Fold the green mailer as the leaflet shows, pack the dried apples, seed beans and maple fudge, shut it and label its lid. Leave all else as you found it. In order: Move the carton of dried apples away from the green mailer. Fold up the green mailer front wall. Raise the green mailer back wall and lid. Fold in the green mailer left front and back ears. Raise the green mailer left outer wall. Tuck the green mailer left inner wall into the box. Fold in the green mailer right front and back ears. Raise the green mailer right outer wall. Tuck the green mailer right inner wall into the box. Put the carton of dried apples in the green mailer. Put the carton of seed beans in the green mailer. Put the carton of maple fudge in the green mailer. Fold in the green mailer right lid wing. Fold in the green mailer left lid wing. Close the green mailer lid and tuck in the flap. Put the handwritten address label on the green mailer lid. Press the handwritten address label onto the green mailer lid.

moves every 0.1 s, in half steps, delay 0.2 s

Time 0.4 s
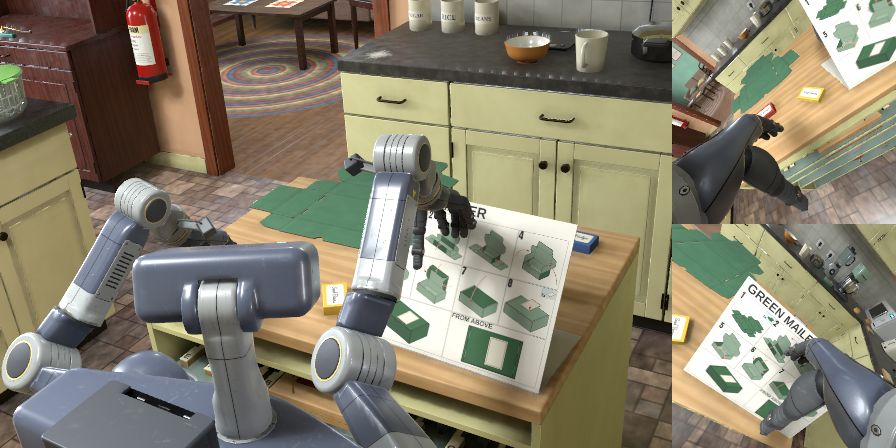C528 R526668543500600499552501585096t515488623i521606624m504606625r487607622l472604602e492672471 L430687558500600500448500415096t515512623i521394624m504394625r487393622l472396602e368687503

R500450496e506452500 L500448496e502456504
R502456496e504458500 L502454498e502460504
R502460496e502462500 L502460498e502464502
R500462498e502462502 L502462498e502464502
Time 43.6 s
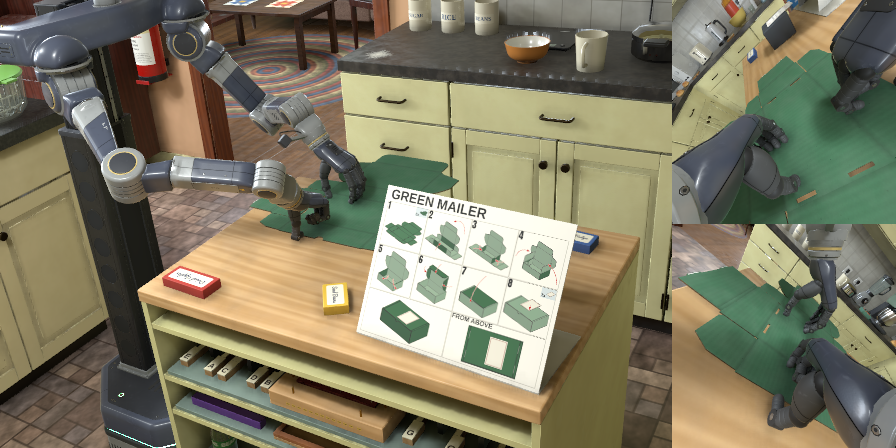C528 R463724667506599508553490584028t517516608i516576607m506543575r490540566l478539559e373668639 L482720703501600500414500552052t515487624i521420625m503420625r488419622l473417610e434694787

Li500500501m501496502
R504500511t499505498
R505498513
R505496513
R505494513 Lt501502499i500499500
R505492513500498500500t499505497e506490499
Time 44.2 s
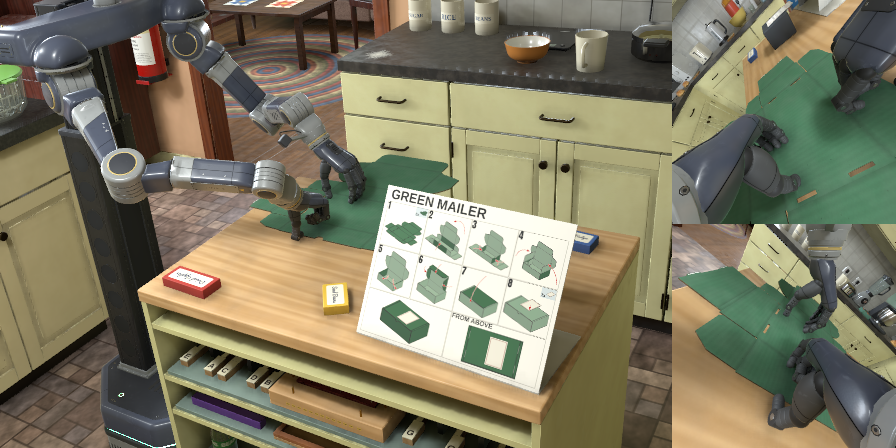C528 R463724667506599509553490584028t517517607i516576607m506543575r490540566l478539559e373668640 L482720703501600500414500551051t515486625i521421626m504420626r488419622l473417610e434693787

R505490513t499506497
Li500498500m502496501
Rt499506496 Lt499499500
hold
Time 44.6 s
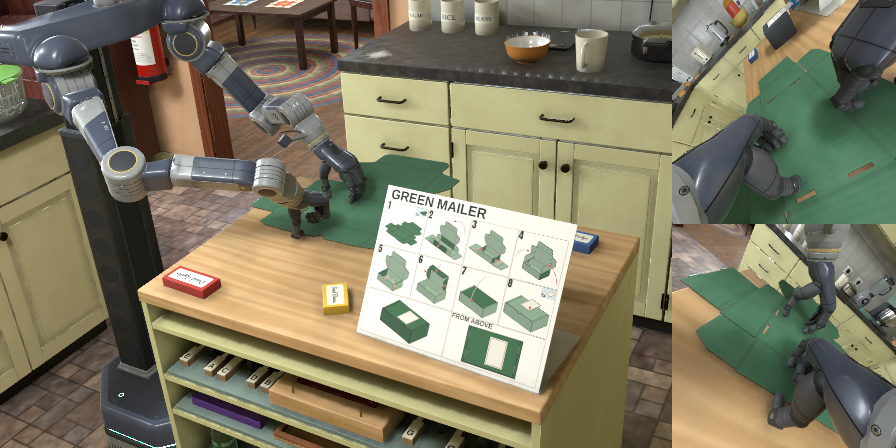C528 R463723667505600508552490585027t517518607i516576607m506543575r490540566l478539559e374667639 L482720703501600500414501551053t516488624i521421626m504420626r488419622l473417610e434694788

hold
Rt497504497 Li501498500
Lt500499501m500497501
R504494514
R505490513502500499500 Lm500498501
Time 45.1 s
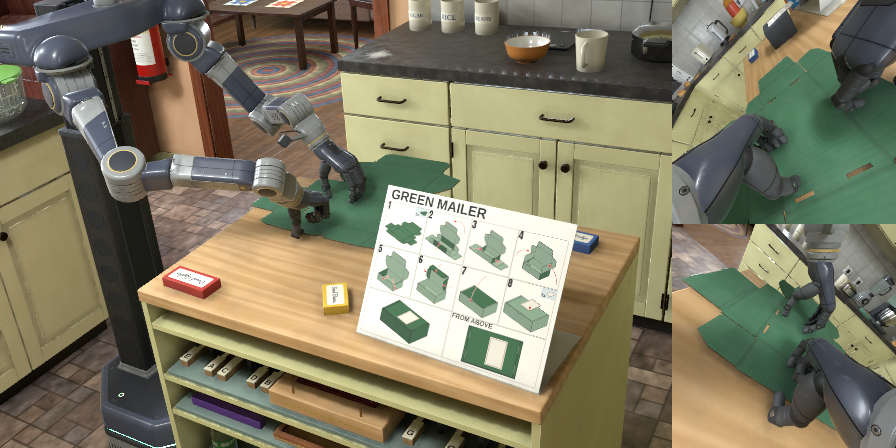C528 R463723667505600508552490585025t518520606i516576607m506543575r490540566l478539559e374667639 L482720703501600500414501551053t515487624i520420625m505419625r488419622l473417610e434694788

R506490515t498503497 Li501499500
R506490515t499502497 Lt501499500
R505492513 Lm501499501
Rt500502497
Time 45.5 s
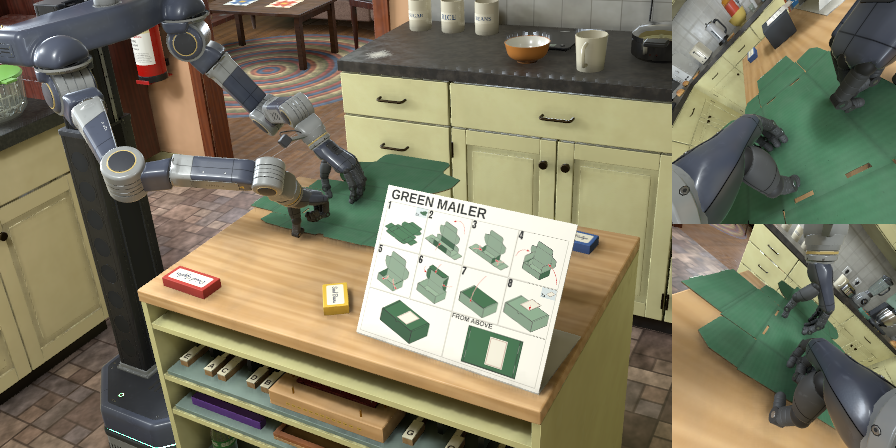C528 R463723667506599509553490584025t516520606i516576607m506543575r490540566l478539559e373667639 L482720703500600501414500551053t514487625i521419625m504418625r488419622l473417610e434693787

Lt502499500
Rt501502498 Li500500501m501500502
Rt501501498
R503498510
R500502504
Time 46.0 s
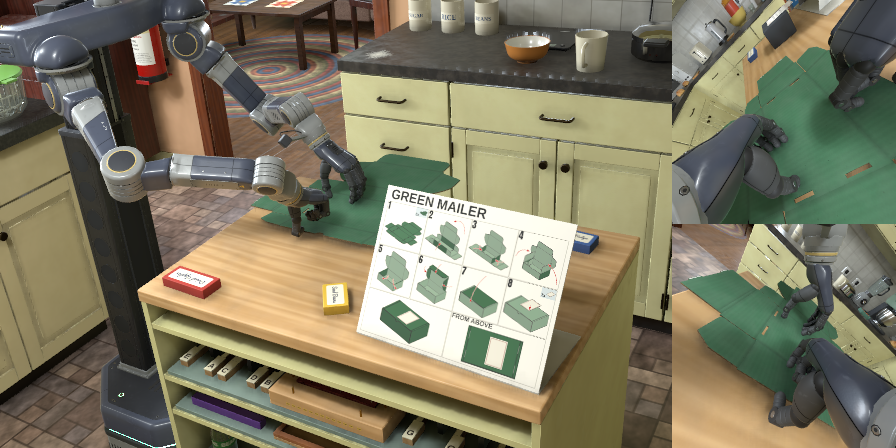C528 R463722667506599509553490584025t517520606i516576607m506543575r490540566l478539559e373666639 L482720703500600500414500551053t514487624i521419625m504419625r488419622l473417610e434693787

R497504499 Li500499500
R494504494t501500499 Lm500500501
R494508494 Lt502498500
R494512494t499498501
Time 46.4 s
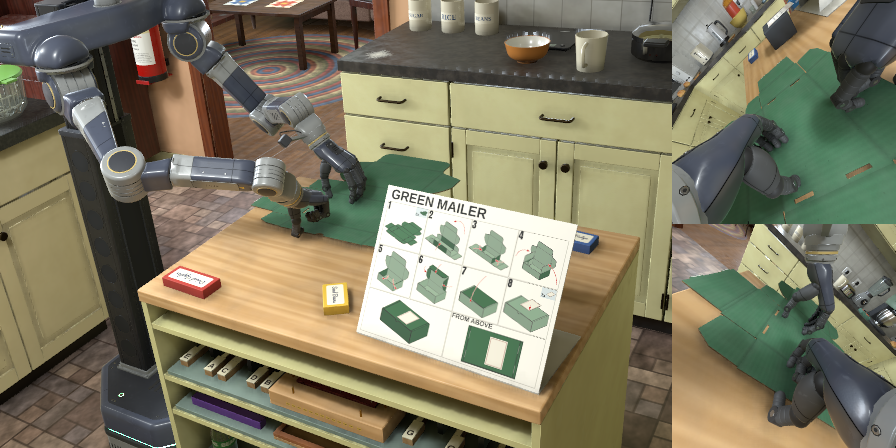C528 R463723667506599509552489585024t518520605i516576607m506543575r490540566l478539559e373667639 L482720703501600500414501551053t515487625i521420626m504419626r488419622l473417610e434694788

R499510498t498498501
R502504503t498498501
R503502505
Rt499499501
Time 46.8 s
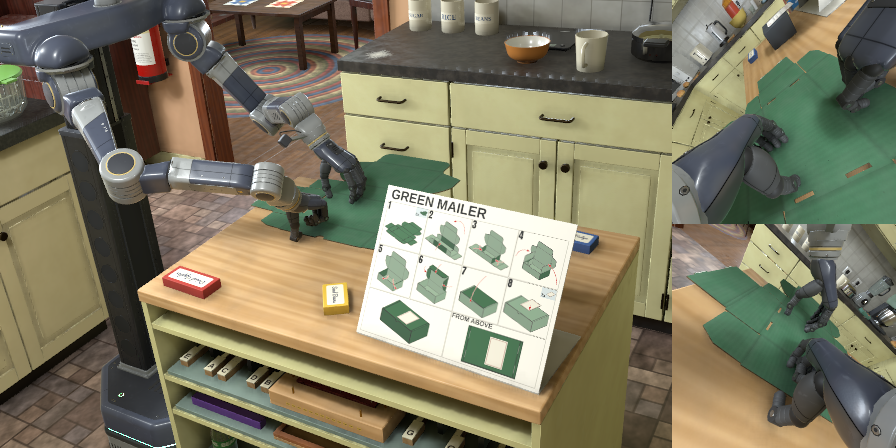C528 R462725666506599509552489585025t518520605i516576607m506543575r490540566l478539559e372668639 L482720703501600500414501552053t515487624i521420626m504419626r488419622l473417610e434694788

Li500500499m501501500
hold
R501504502
R503506505t498500500 Lm500502501
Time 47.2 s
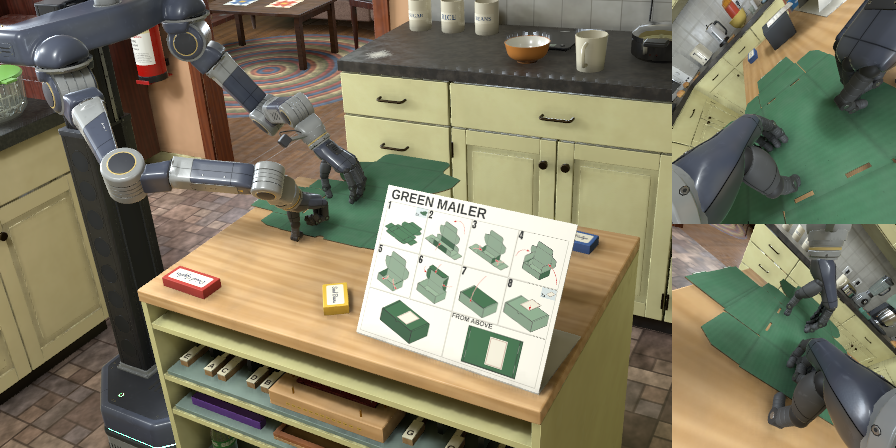C528 R462725667506599509552490585026t517518606i516576607m506543575r490540566l478539559e373668639 L482720703501600500414501552053t515487624i521419625m504419625r488419622l473417610e434694787

R504508511
R505508513 Lt502499500i500500501
R505508513t499500501 Lm500503501
R507508512
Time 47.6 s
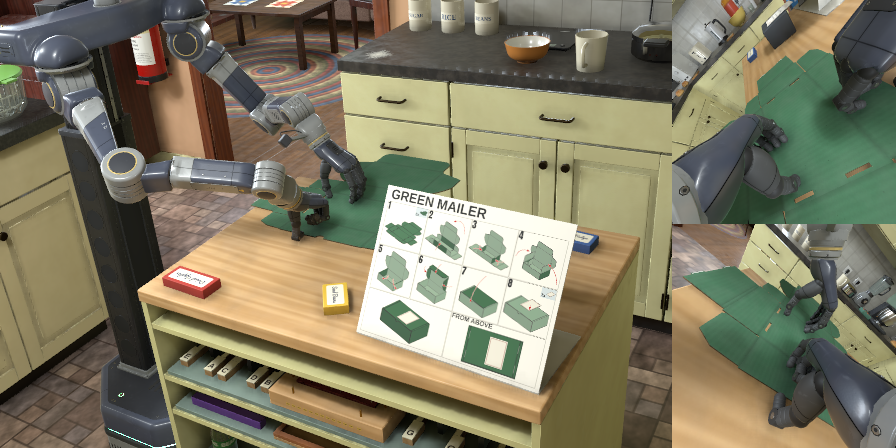C528 R463725668506599508553490584026t516518606i516576607m506543575r490540566l478539559e373668640 L482720703500600500414500552053t515487624i521419625m504418625r488419622l473417610e434693787

R506508515
R505504513505500497500 Lm501503501
R504500511509500495500t499503500
R503496510516498491500
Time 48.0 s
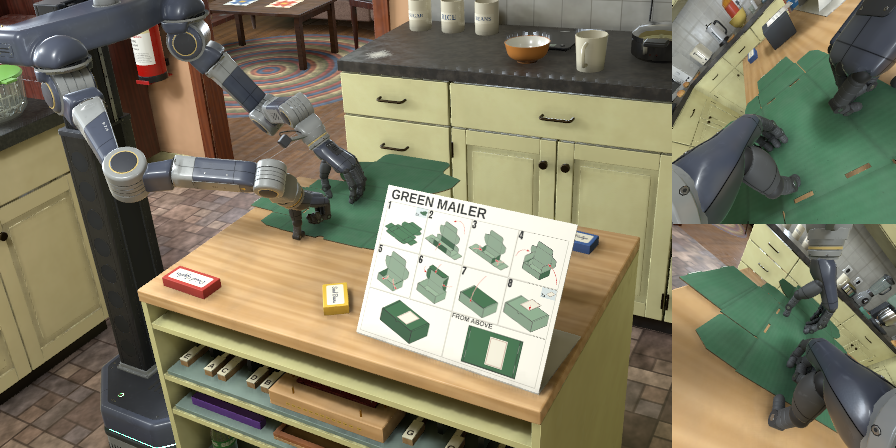C528 R463724668506600508553490584029t516516607i516576607m506543575r490540566l478539559e374668640 L482720703501600500414501552052t515487624i521420625m504419625r488419622l473417610e434694787

R502490508522498487500t499504498
R502486508526500485500t499505498e484520505
R502482508526500485500t499506497e487518505
R502480511522498487500t499507497e492516507
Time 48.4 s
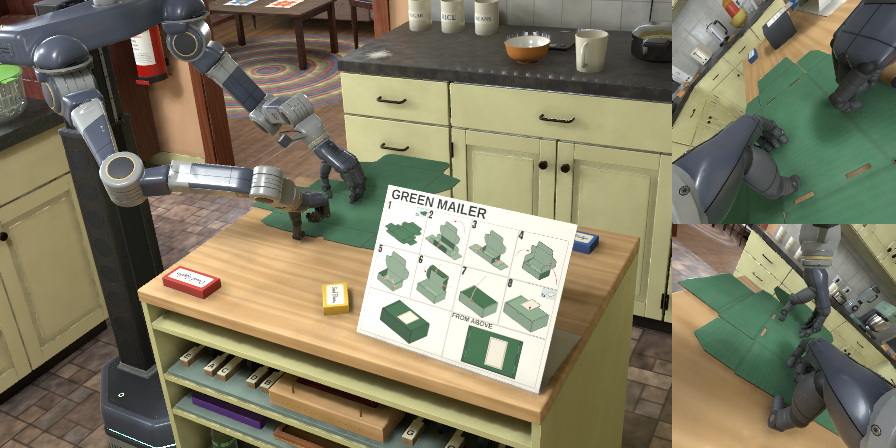C528 R464723668513597520552476582030t516515608i516576607m506543575r490540566l478539559e370672640 L482720703501600500414501552052t515487624i521420625m504419625r488419622l473417610e434694787

R503482512519498489500 Lt502498500
R505486513t500507496
Lm501502500
Rt500507496 Li500498500
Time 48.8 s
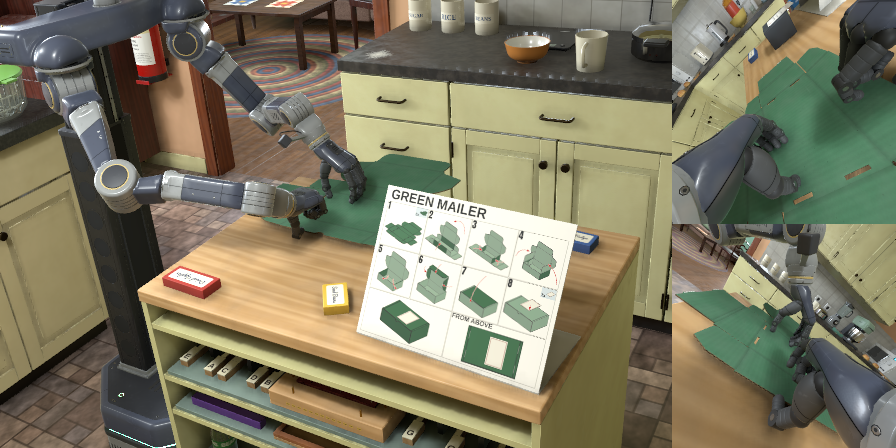C528 R463720668521592533549461578028t517516608i516576607m506543575r490540566l478539559e368674641 L482720703501600500414501551052t515487624i521420625m504420625r488419622l473417610e434694788

hold
Li501498500
R504490514502500499500t499503498
R504486519t499502499 Lm501500501
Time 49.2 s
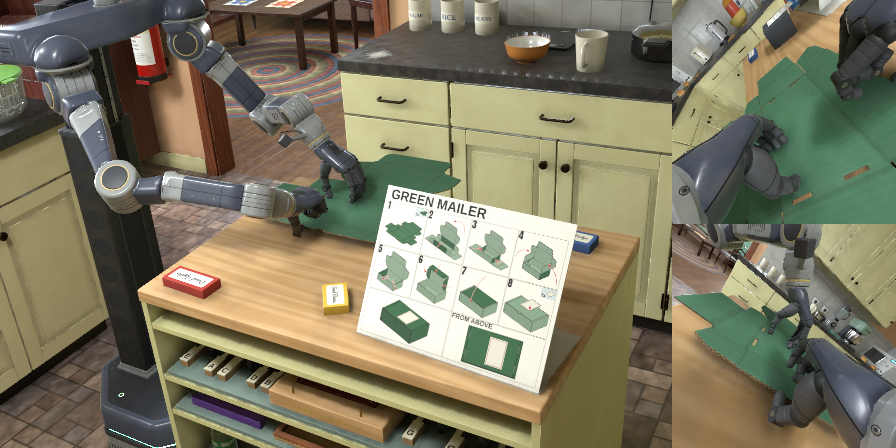C528 R464719669521592534549460578024t518520605i516576607m506543575r490540566l478539559e369675641 L482720703501600500414501551051t515486624i520420625m504421625r488419622l473417610e434694788

R505486520
R505490516t499501499
R499496505498500501500t499501499
R494502494493500504500 Lt502499501i502498501
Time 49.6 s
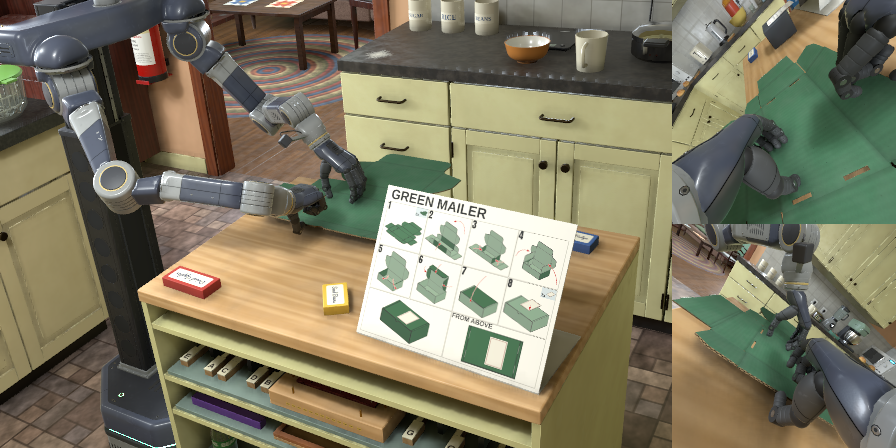C528 R464717669522592534549460577024t517520605i516576607m506543575r490540566l478539559e368674640 L482720703501600500414500551051t515486624i521420625m504421625r488419622l473417610e434693788

R491516489484500509500t501501499 Lm500499501
R490526487479500512500t502500500 Lt501499501
R496530493477500516500t500498501
R502526503479500515500 Lt501500500
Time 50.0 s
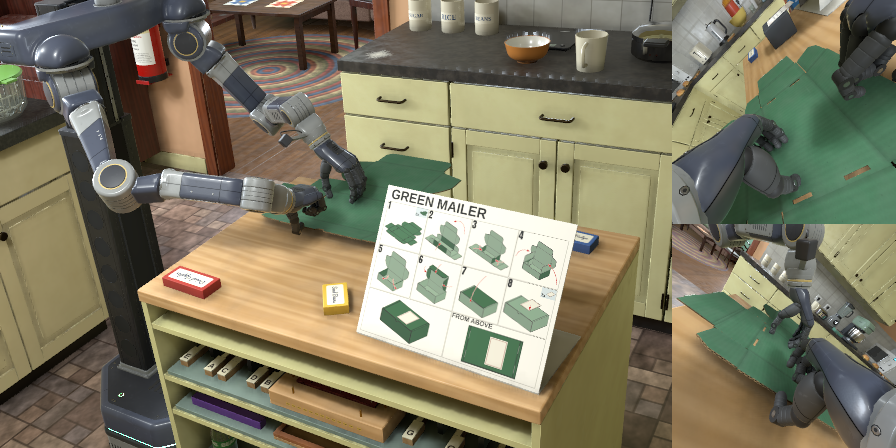C528 R463719668519594529550466580023t516521605i516576607m506543575r490540566l478539559e368673640 L482720704500600500414500551051t516486625i521420625m505421625r488419622l473417610e434693788

R507516512486500508500t499498501 Lm499499501
R510506517e514492504 Lt501501500i500499500
R510502517502500499500e510496506
R509498516509500495500e504506507 Lt501501500
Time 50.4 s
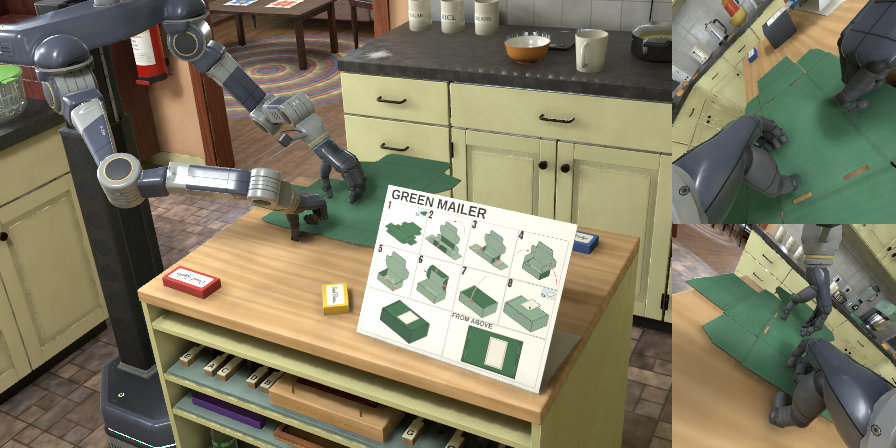C528 R462724668510598515553482583025t516519606i516576607m506543575r490540566l478539559e371671640 L482720703500600500414500551051t515486625i521419626m504420625r488419622l473417610e434693787

R505488513517500490500
R502478508522500487500 Lm500498500
R501474506524500486500
R501476506524500486500t500503499 Lt502501500m501497501
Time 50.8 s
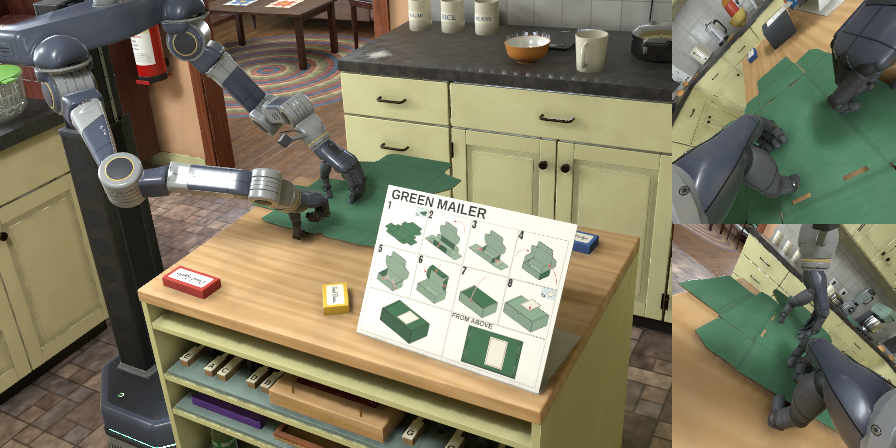C528 R464723669513597520552476582028t517516607i516576607m506543575r490540566l478539559e371671640 L482720703501600500414500551051t514486625i521420625m503421625r488419622l473417610e434693787

R501484506516500491500
R502494508t499504499 Lt503501500
hold
Rt499505498 Lt503502500m500497501
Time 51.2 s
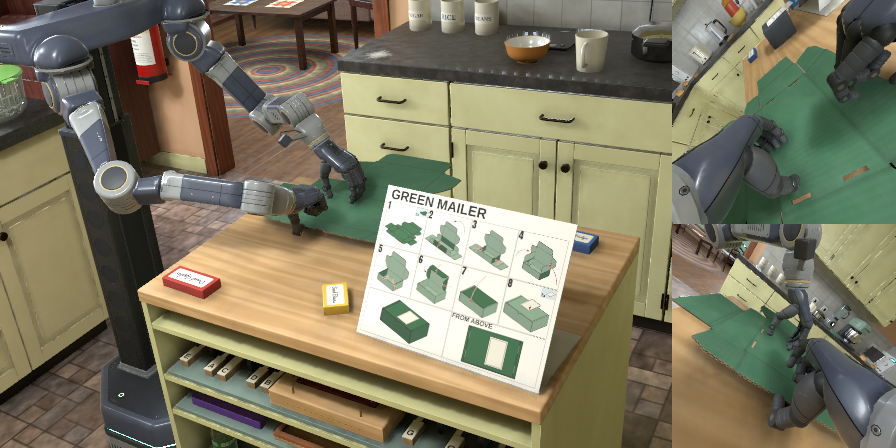C528 R464718670521592534549460577028t517516607i516576607m506543575r490540566l478539559e368675641 L482720703500600500414500551051t514486624i521419625m504420625r488419622l473417610e434693787

R502496508503498498500
R503492510509500492500
R505486513515500489500t500504499
R506482515516500491500 Lm501496501
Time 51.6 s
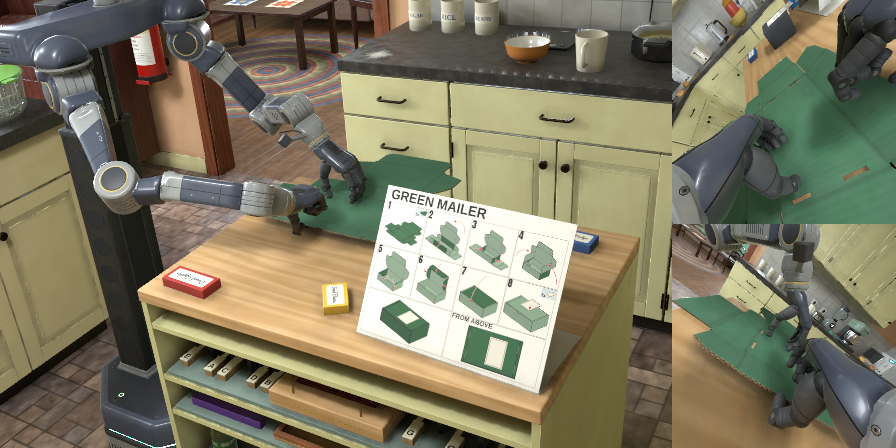C528 R464718670522591535549458577026t516518606i516576607m506543575r490540566l478539559e368675641 L482720703501600500414501551052t515487624i521419625m504420625r488419622l473417610e434694788

R508480518512500493500
R510480522 Li501500500
R511480523
R513484527498498501500
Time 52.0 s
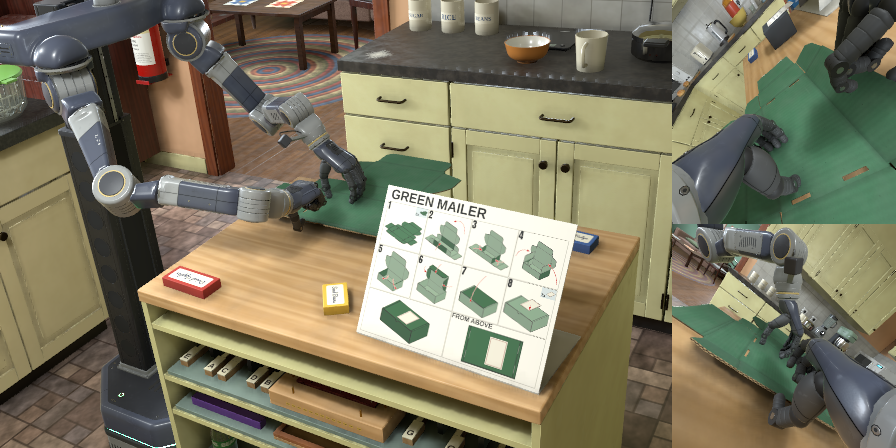C528 R464714671528586542547449572027t517518606i516576607m506543575r490540566l478539559e367677642 L482720703501600500414501551053t515487624i521419625m504420625r488419622l473417610e434694788

R513488527495498503500t499505499e512486497
R509496523e510490497 Li502500501
hold
R504504511
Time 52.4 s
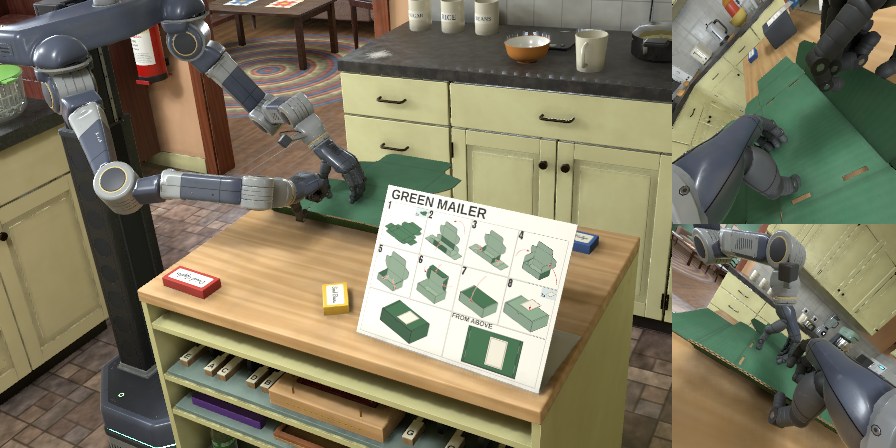C528 R466711674526588540547452574025t516520606i516576607m506543575r490540566l478539559e368675641 L482720703501600500414501551053t515487624i521419625m504419625r488419622l473417610e434693787

Rt500502500
hold
Lt500500501i501500500m499497501
R501496506500500500500
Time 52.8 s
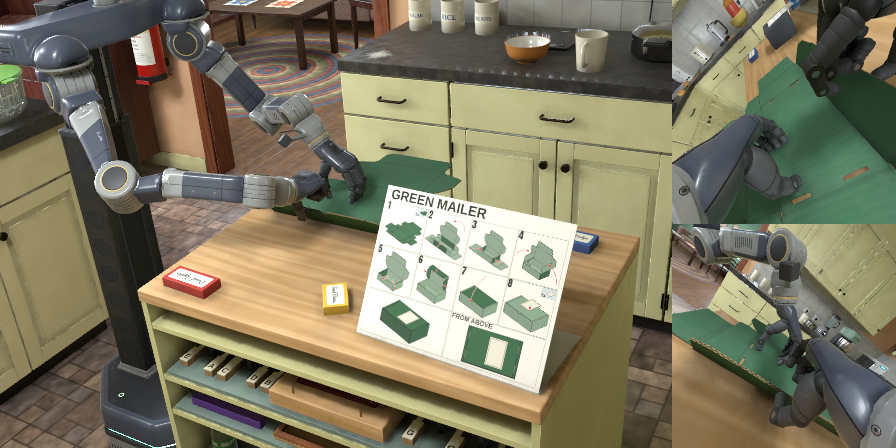C528 R467711675526588540547452574025t515520606i516576607m506543575r490540566l478539559e368675641 L482720703501600500414501551053t516487624i521420626m505419625r488419622l473417610e434694788

R506492515497500502500t500502500
R514488524491500505500t501501500
R518488531490500506500
R518490536491500505500t501501501 Lt500500499i501501500m500498501
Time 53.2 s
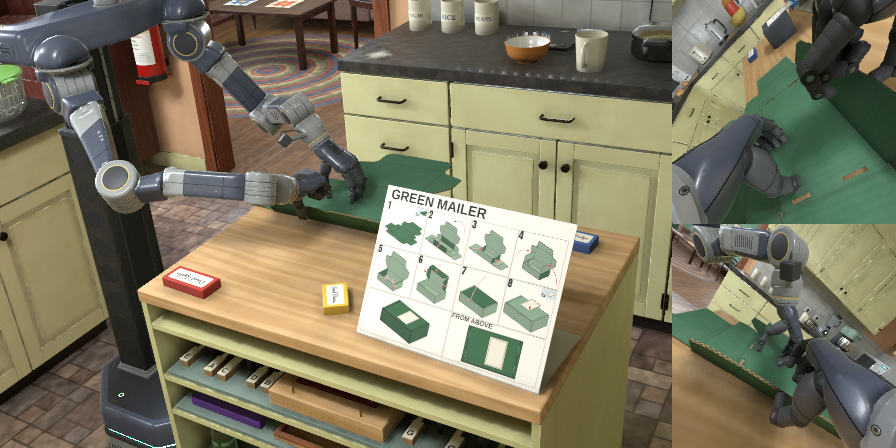C528 R468710676524589538548455575025t516519606i516576607m506543575r490540566l478539559e370674641 L482720703500600500414500551053t515487625i521419625m504419625r488419622l473417610e434693787

R520494535 Lt500500499
R519500533 Li500501500
R513500522 Lt500499500
R504500511
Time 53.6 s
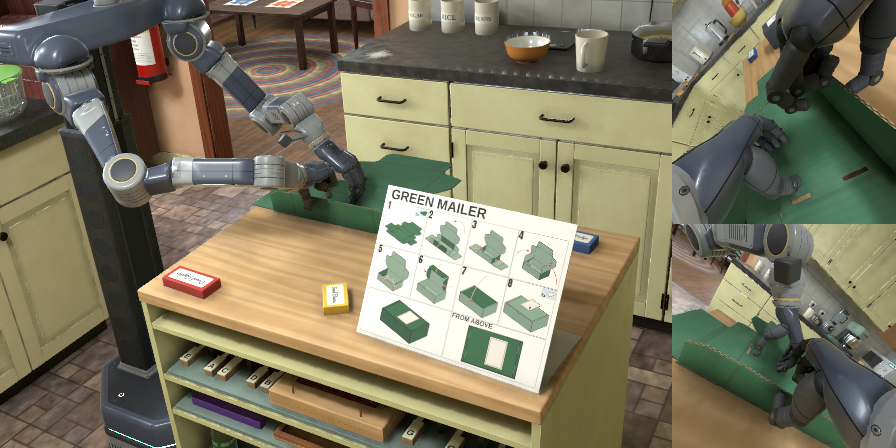C528 R472709682522591534549460577026t516518607i516576607m506543575r490540566l478539559e374672643 L482720703501600500414501551053t515488624i521420625m504419625r488419622l473417610e434694787

Lt500499501
hold
R499496503
R493472492500500500500t500502499
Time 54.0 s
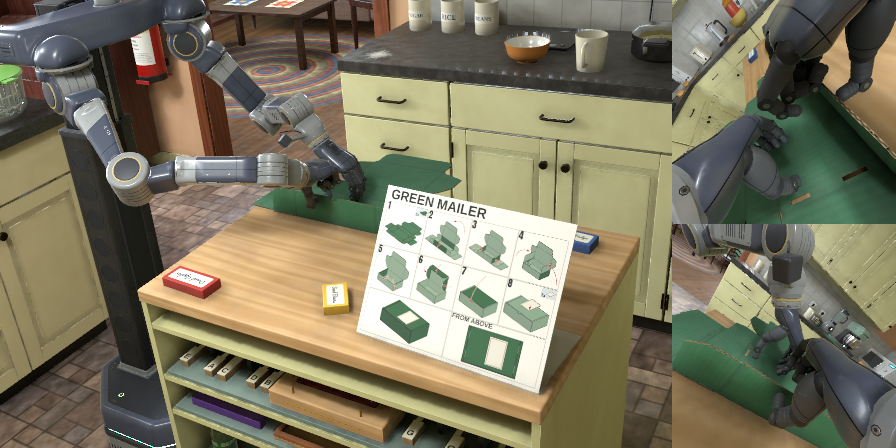C528 R472709683522591534549460577026t516518607i516576607m506543575r490540566l478539559e374672643 L482720703500600500414500551053t515487624i521419625m504419625r488419622l473417610e434694787

R485446479498498501500e489472474 Li500501501m501498502
R473446462491498501500
R465464448485498502500t500501500 Lt499499500
R460478440483496503500t500499500 Li500501500m501498501
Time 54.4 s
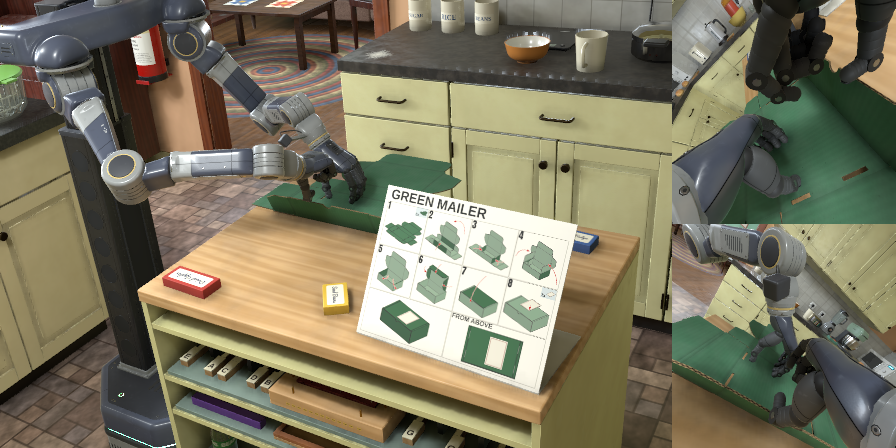C528 R470702680522592532549461578025t516520606i516576607m506543575r490540566l478539559e373669640 L482720703500600500414500552053t515487625i521420626m504419625r488419622l473417610e434693787

R460484440482496501500e471474470
R476492463489498502500
R491496489
R500500500 Lm501499501
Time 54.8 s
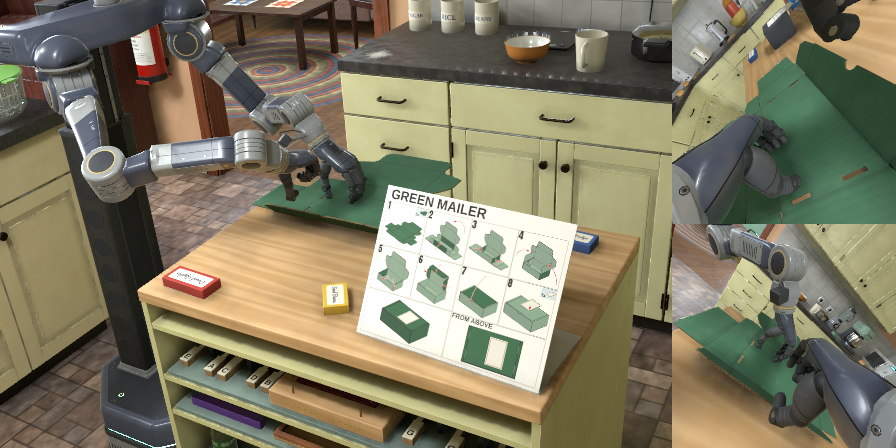C528 R461697667520596521548472583025t516519606i516576607m506543575r490540566l478539559e366663632 L482720703501600500414501551053t515487625i521420626m504419626r488419622l473417610e434693787

hold
R501500502i500500501 Lt499499500
Rt501498504i500503506m500500504 Lt499498499i499501499
Rt503490513i500512515m499504521r500498511l501498505
Rt499481517i501523516m498527543r498512540l501501526
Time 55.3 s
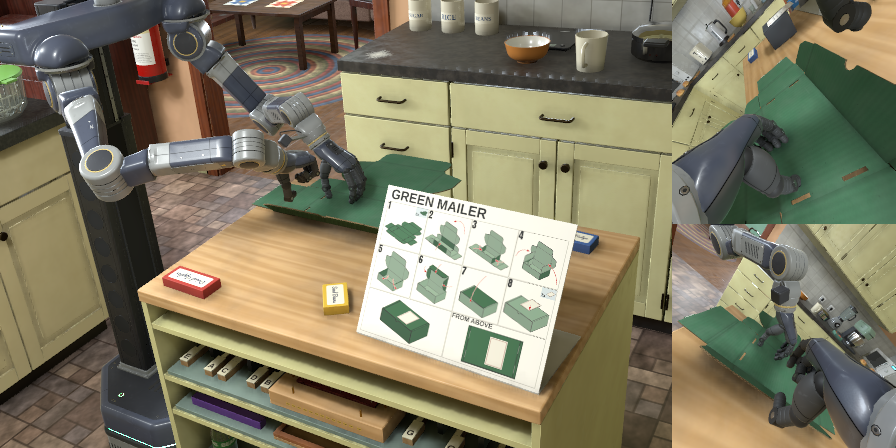C528 R461697667520596521548472583026t516519606i516576607m506543575r490540566l478539559e366663632 L482720703500600500414501551053t515487625i521420626m504419625r488419622l473417610e434693787

Rt498474512i503528508m498552544r497546554l497524546 Li500501500
Rt498480504i503515501m499551527r497564540l492560538
Ri504502501m500533508r499553514l492562516
Rt499496500i503500501m500517500r501523501l497537498 Lt498497500
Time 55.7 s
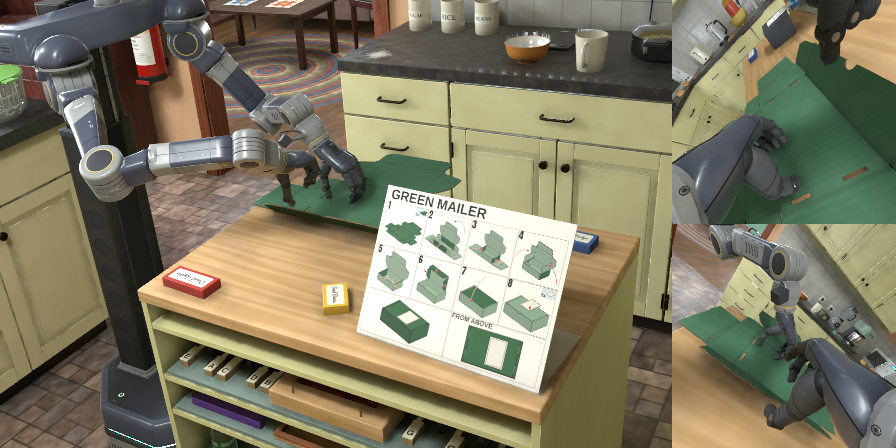C528 R461697667520596521548472583069t516500624i517601625m504567618r488552608l479540588e366663632 L482720703501600500414501551053t515487624i521420625m504419625r488419622l473417610e434693787

Rt499498499m500510499r501510498l500512495
Rt499499500r500504499l500506497
R500502500t500504501i500496501m500496500r500498499l500497501
R508510502497500499500t500509501i500495500m500495500l500495502 Li501500501
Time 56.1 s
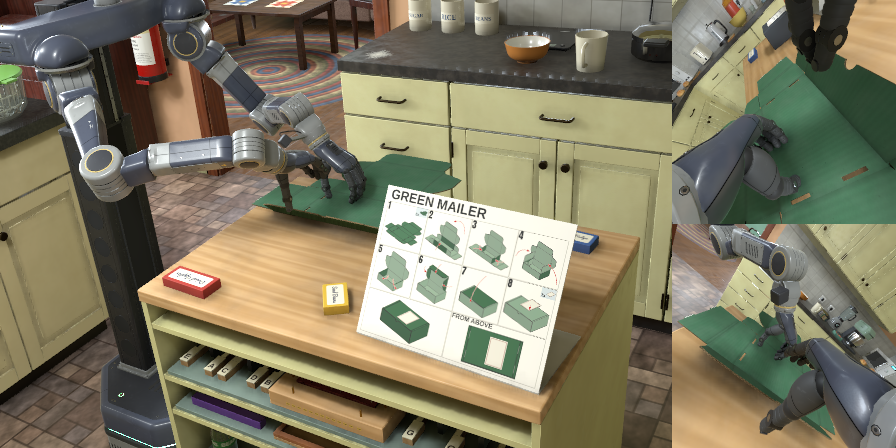C528 R461697667520596521548472583096t515489623i521604625m504605625r488605622l472600605e366663632 L482720703501600500414501551053t515487624i521420625m504419625r488419622l473417610e434693787

R515518503496498498500i500497500m500495500r500495500l500495502
R518522503t500506500i500501499m500495500r500495500l500495502 Lm501500502
R518522503497500499500t500505500m500495500r500495500l500494501
R518524503496500498500t500506500i500504498m500495500r500495500l500494501 Lm500500501
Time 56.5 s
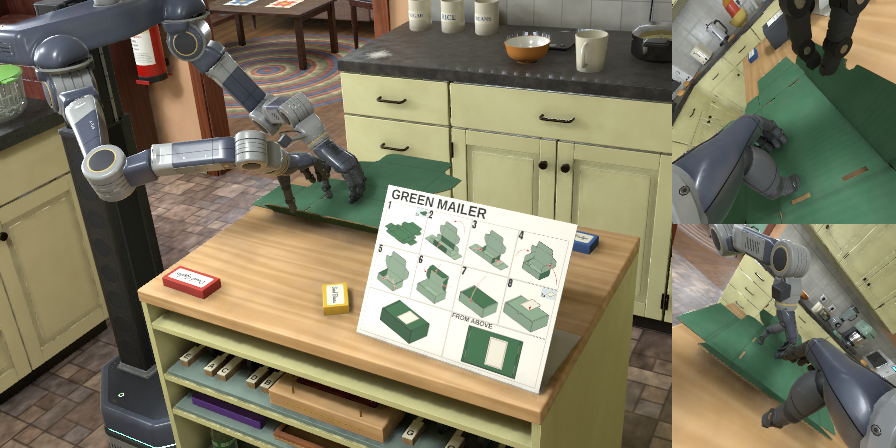C528 R463699667520596519547473584087t515496624i521596627m504601625r488602622l473593608e367663633 L482720703501600500414501551051t514486624i521420625m504419625r488419622l473417610e434693787

R516524504t500506500i500509498m500495500r500495500l499497500 Lt500499501
R516522504498498497500t500506500m500495500r500495500l499501499
R518522503496498498500t500505500m500495500r500495500l499503498 Li500499500
R517522502t500505500m500495500r500495500l499503498
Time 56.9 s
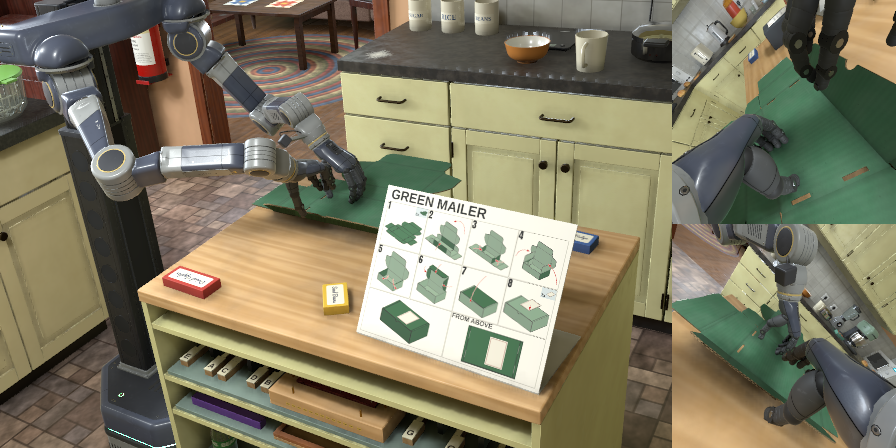C528 R467704668521596518546474585078t515503624i521596627m504595625r488595622l474583611e371665636 L482720703501600500414501551051t514486624i521421626m504420625r488419622l473417610e434694788

R518522503497498499500t500505500m500495500r500495500l499503498 Lt501500500
R516522504496498498500t500505500m500495500r500495500l499508498 Li501499500
R515522505t500504500m500495500r500495500 Li501498500
R513518502497500499500t500504500m500495500r500495500 Lt501501500
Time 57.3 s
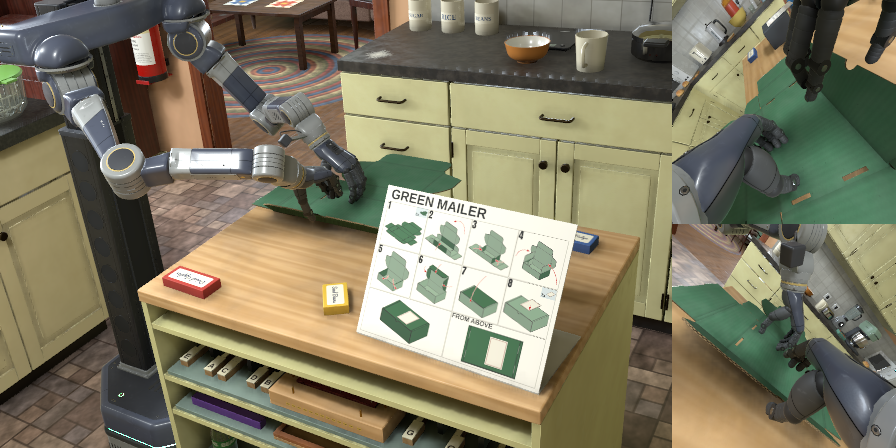C528 R471709668522596516545475586071t515509624i521602626m504588625r488589622l473582611e375665639 L482720703500600500414500552051t514485625i521420626m504419625r488419622l473417610e434693787

R511514503497500499500t500504500m500495500r500495500
R510510501m500495500r500495500 Lt502501500
R506508503498500501500t500503500m500495500r500495500 Li500498500
R505506501t500503500m500495500r500495500
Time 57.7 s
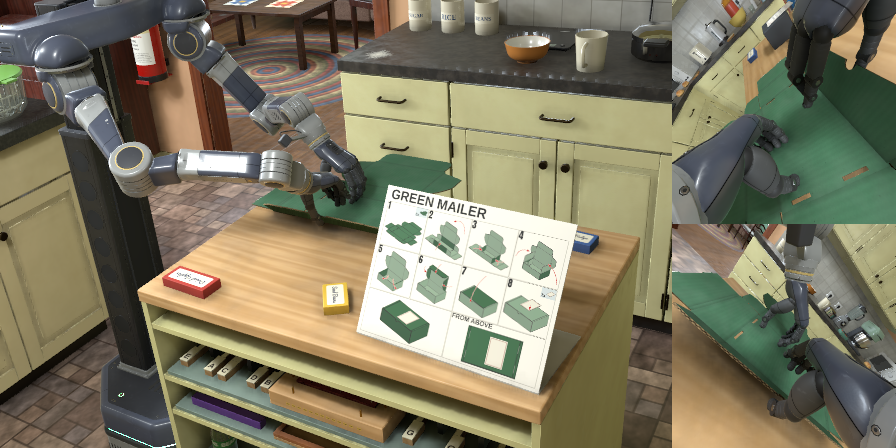C528 R474713669523596514544476587063t515514624i521602626m504582625r488582622l472590609e378666642 L482720703500600500414500552051t514486624i521420625m504420625r488419622l473417610e434693787

R506506503497500499500m500495500r500495500 Lt502501500
R506506503497500499500t500502500m500495500r500495500 Lt502502500
R505506501498500501500t500502500m500495500r500495500 Lm500500501
R505504501498502501500t500502500m500495500r500495500
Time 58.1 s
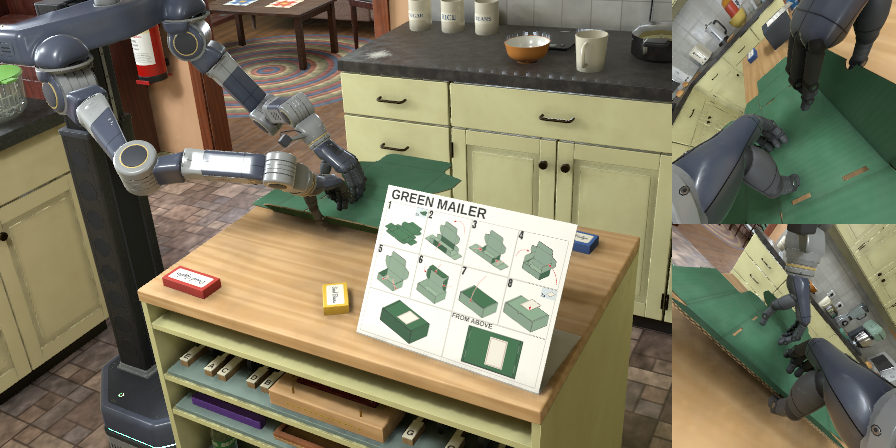C528 R476715670523596513544478587056t515517624i521602625m504575625r488576622l472590609e380666644 L482720703501600500414500552051t514486624i521420625m504420625r488419622l473417610e434693787

R505504504498502501500t500502500m500495500r500495500
R505506504498500501500t500502500m500495500r500495500 Lt503502501
R505506504498500501500t500498500m500495500r500495500
R505504504498500501500m500495500r500495500 Lm499499501
